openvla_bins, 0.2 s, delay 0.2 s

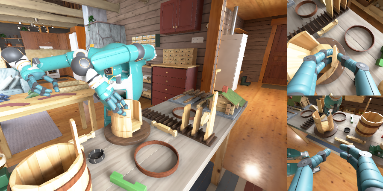R -409 -22 587, 75 67 0, -27 30 -92, 23, tips 0 -20 146, 12 19 147, -12 20 147. L -83 68 548, 59 74 31, 4 36 -93, 4, tips 0 11 144, 12 -10 146, -12 -10 146. Base. Camera 364, -1 -95 -31

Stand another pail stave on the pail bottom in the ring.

128 128 128 128 128 128 46 128 128 128 128 128 128 128 128 128 128 128 128 128 128 128 20 128 133 129 128 123 129 128 123 129 128 128 128
